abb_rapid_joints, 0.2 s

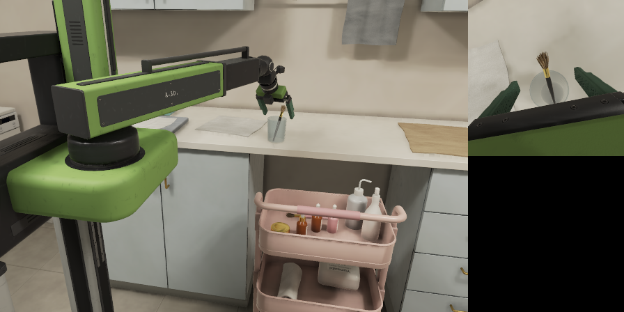R joints -70 196 0 -54 0, 353 811 1025, 21 55 -81, 94 -35 0, 110. Torso joints 733. Camera 458 -654 1408, -18 91 -37, 98 20 1
MoveAbsJ [-69.5,196.1,-0.1,-54.2,0.1], vmax, fine, tool0;
g_MoveTo 110.0;
Set_torso [732.8];

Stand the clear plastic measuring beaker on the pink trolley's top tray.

MoveAbsJ [-69.5,235.5,0.1,-65.3,0.0], vmax, fine, tool0;
